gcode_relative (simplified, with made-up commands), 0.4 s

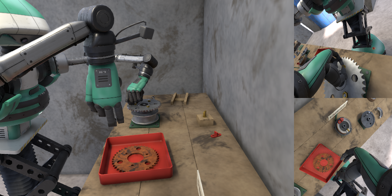R 449 -311 1059, 0 65 -76, -1 -76 -65, 39, tips 16 19 124, 24 74 125, 6 73 125, -10 40 66, -22 39 60. L 500 114 910, 1 -1 -100, 79 62 0, 2, tips 17 -34 106, 19 -58 108, 7 -45 63, -10 -43 56, -22 -41 51. Base. Camera 496 -802 1249, 6 95 -32, 99 -9 -7

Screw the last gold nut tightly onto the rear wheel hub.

T1 G91 G1 X0.0 Y0.0 Z0.0 A0.0 B0.0 C0.0 S39.0
T2 G91 G1 X0.3 Y0.8 Z-1.1 A0.6 B-0.1 C23.8 S6.4
T2 M100 (thumb) -1.2 7.4 3.2
T2 M100 (index) -1.9 -8.0 2.1
